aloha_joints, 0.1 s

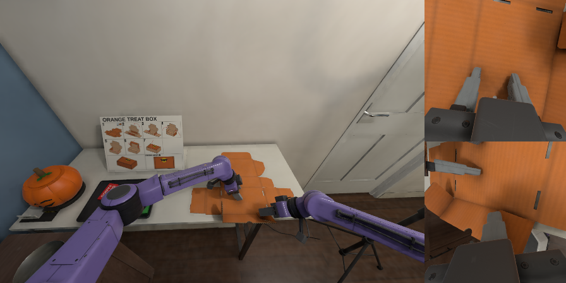R joints 91 91 63 131 -71 -41 27, 392 -222 45, 26 59 -77, 26 -81 -53, 0. L joints 71 5 93 71 -75 -73 -10, 498 -142 19, -2 -43 -90, -100 6 0, 45. Torso joints 742. Base. Camera 132 -3 648, 77 -3 -64, -4 -100 0
[1.245, 0.080, 1.616, 1.233, -1.305, -1.282, -0.174, 0.48, 1.587, 1.586, 1.096, 2.280, -1.242, -0.722, 0.466, 0.00, 0.742, 0.000, 0.000, 0.000]

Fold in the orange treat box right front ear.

[1.229, 0.067, 1.610, 1.201, -1.306, -1.280, -0.199, 0.48, 1.693, 1.482, 1.183, 2.146, -1.096, -0.987, 0.638, 0.00, 0.741, 0.000, 0.000, 0.000]
